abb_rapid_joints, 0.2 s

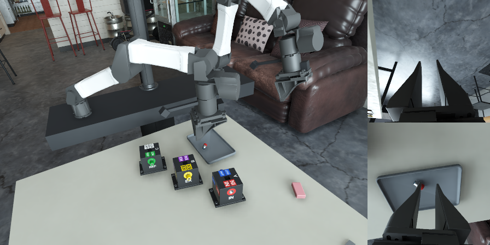R joints 46 67 30 83 84 -33, 397 42 51, -6 8 -99, -98 19 8, 24. L joints -14 11 109 41 91 17, 401 376 103, 30 9 -95, -50 86 -8, 24. Camera 982 -200 522, -79 27 -55, 37 92 -8
T_ROB_R: MoveAbsJ [46.2,66.6,29.7,82.7,84.0,-32.9], vmax, fine, tool0;
T_ROB_R: g_MoveTo 23.7;
T_ROB_L: MoveAbsJ [-14.1,10.9,109.1,41.5,91.0,16.6], vmax, fine, tool0;
T_ROB_L: g_MoveTo 24.4;

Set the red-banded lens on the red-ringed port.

T_ROB_R: MoveAbsJ [45.7,65.4,31.9,82.2,80.0,-50.8], vmax, fine, tool0;
T_ROB_R: g_MoveTo 24.1;
